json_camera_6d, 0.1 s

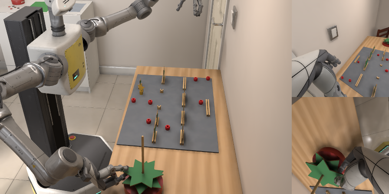R -74 260 1094, 88 -20 44, -7 85 52, 2, tips 16 38 134, 17 64 135, 7 48 70, -11 46 63. L 217 -461 1679, -28 93 24, -74 -36 56, 104, tips 9 10 133, 25 -112 135, 6 -113 135, -11 -113 131. Base. Camera 893, -1 -83 -55
{"right": {"position": [-0.074, 0.260, 1.094], "rotation": [0.476, 0.484, -0.735, -0.066, 0.852, 0.519], "gripper": 0.002, "thumb": [0.016, 0.038, 0.134], "index": [0.017, 0.064, 0.135], "middle": [0.007, 0.048, 0.070], "ring": [-0.011, 0.046, 0.063]}, "left": {"position": [0.217, -0.461, 1.679], "rotation": [-0.611, 0.018, -0.791, -0.741, -0.364, 0.564], "gripper": 0.104, "thumb": [0.009, 0.010, 0.133], "index": [0.025, -0.112, 0.135], "middle": [0.006, -0.113, 0.135], "ring": [-0.011, -0.113, 0.131]}, "base": [0.000, 0.000, 0.000]}

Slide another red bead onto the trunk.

{"right": {"position": [-0.074, 0.260, 1.094], "rotation": [0.476, 0.484, -0.735, -0.066, 0.852, 0.519], "gripper": 0.005, "thumb": [0.015, 0.035, 0.135], "index": [0.016, 0.066, 0.136], "middle": [0.007, 0.048, 0.075], "ring": [-0.011, 0.044, 0.070]}, "left": {"position": [0.217, -0.461, 1.679], "rotation": [-0.611, 0.017, -0.791, -0.741, -0.364, 0.564], "gripper": 0.104, "thumb": [0.009, 0.010, 0.133], "index": [0.025, -0.112, 0.135], "middle": [0.007, -0.113, 0.135], "ring": [-0.011, -0.113, 0.131]}, "base": [0.000, 0.000, 0.000]}
